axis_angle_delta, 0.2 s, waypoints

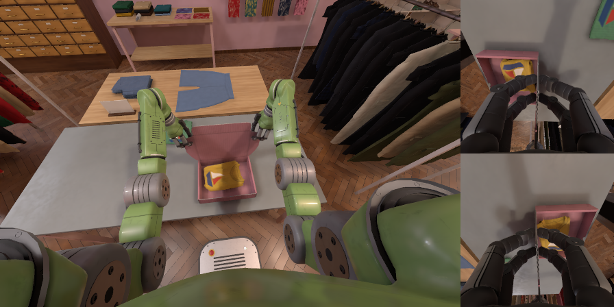R 580 -197 241, -2 25 -97, -100 1 2, 0, tips 18 -8 145, 18 6 144, -18 7 145, -18 -7 145. L 582 140 243, 0 -26 -97, 100 0 0, 0, tips 18 8 145, 18 -7 145, -18 -7 145, -18 8 145. Base. Camera 106 -9 826, 55 -7 -83, -12 -99 0

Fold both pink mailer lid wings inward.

right position: -0.2 -0.1 0.0; rotation: 0.16 0.00 -0.99 3.1; thumb: 0.0 0.6 -0.3; index: 0.0 -0.9 -0.4; middle: 0.0 -1.2 -0.6; ring: 0.0 1.3 -0.6
left position: -0.2 0.0 0.1; rotation: -0.01 -0.05 1.00 3.4; thumb: 0.0 -0.5 -0.2; index: 0.0 0.7 -0.2; middle: 0.0 0.9 -0.4; ring: 0.0 -0.8 -0.3
base: 0.0 0.0 0.0
